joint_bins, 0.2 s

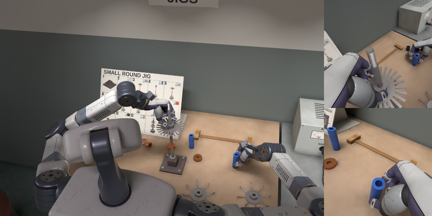R joints 59 65 -72 96 95 -38 14, 569 -261 34, -11 45 -88, 97 25 0, 7, tips 15 31 124, 15 63 125, 7 44 66, -9 40 59, -21 40 53. L joints 72 33 -53 111 72 -77 56, 518 4 243, -18 -42 -89, -92 39 0, 12, tips 16 -29 124, 16 -67 126, 6 -45 63, -10 -43 56, -22 -42 51. Torso joints 632. Base. Camera -361 -301 1075, 73 27 -63, 29 -95 -8

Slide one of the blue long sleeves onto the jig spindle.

128 128 128 128 128 128 128 0 128 128 128 128 128 128 128 128 127 128 128 128 128 128 127 111 133 120 132 114 143 125 0 128 128 128 128 128 128 128 128 128 128 128 128 128 128 128 128 128 128 128
